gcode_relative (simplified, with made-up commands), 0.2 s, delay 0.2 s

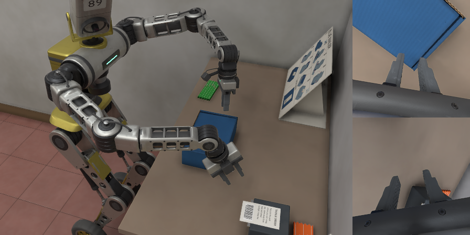R 668 -189 96, 38 26 -89, 64 61 46, 40. L 539 98 146, 8 -14 -99, -48 86 -16, 25. Base. Camera 833 -992 985, -32 71 -63, 91 41 -1

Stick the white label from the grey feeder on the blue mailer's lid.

T1 G91 G1 X13.8 Y-36.6 Z-3.9 A3.8 B-5.0 C-11.3 S40.3
T2 G91 G1 X2.8 Y2.1 Z-4.4 A1.0 B0.4 C-2.7 S25.1
